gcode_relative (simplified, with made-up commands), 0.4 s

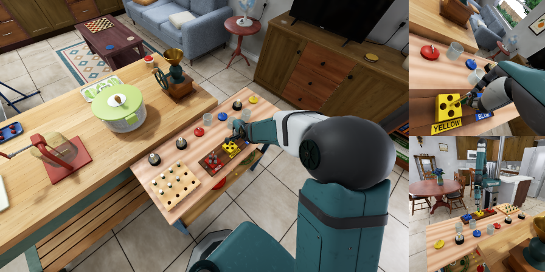R 384 476 113, 0 4 -100, 61 79 3, 2, tips 16 35 124, 17 59 125, 7 45 62. Base. Head 50 57. Camera -15 227 805, 35 42 -84, 77 -64 0

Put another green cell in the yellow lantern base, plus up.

G91 G1 X-1.1 Y-0.1 Z-19.2 A0.5 B-0.4 C0.0 S0.0
